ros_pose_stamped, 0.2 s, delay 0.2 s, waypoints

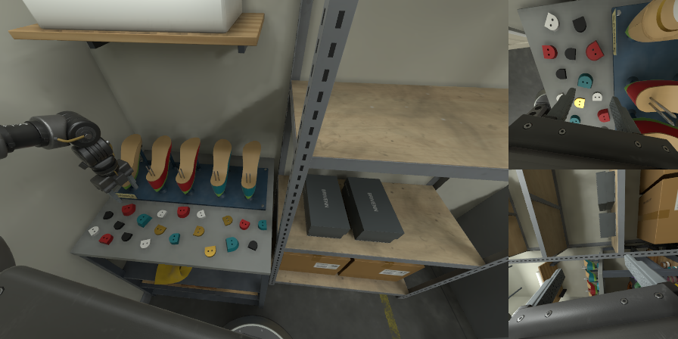R 75 -215 -25, 99 9 10, 11 -11 -99, 110. L 440 585 160, 0 0 -100, 98 -20 0, 63. Base. Camera 127 19 749, 67 16 -73, 23 -97 0
right_pose: {position: {x: 0.0749, y: -0.2149, z: -0.0255}, orientation: {x: -0.522, y: 0.419, z: -0.533, w: 0.517}}
right_gripper: {position: 0.1100}
left_pose: {position: {x: 0.4400, y: 0.5853, z: 0.1602}, orientation: {x: -0.775, y: -0.632, z: -0.001, w: 0.000}}
left_gripper: {position: 0.0634}
base: {forward: 0.0000, left: 0.0000, turn_left: 0.000}

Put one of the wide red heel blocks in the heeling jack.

right_pose: {position: {x: 0.0754, y: -0.2146, z: -0.0256}, orientation: {x: -0.521, y: 0.421, z: -0.535, w: 0.515}}
left_pose: {position: {x: 0.4358, y: 0.6460, z: 0.0702}, orientation: {x: -0.517, y: -0.856, z: -0.001, w: 0.002}}
